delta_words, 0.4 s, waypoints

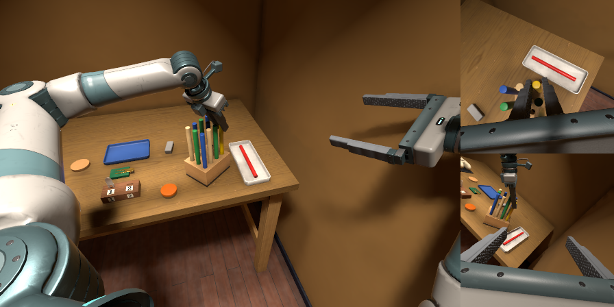R 280 253 437, -54 30 79, 67 -42 62, 128. L -31 402 655, 30 86 40, 80 0 -60, 21. Camera 1400, 0 63 78, 100 0 0

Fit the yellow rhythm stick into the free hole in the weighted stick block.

R right 0 tipaway 0 L down 1 close 21
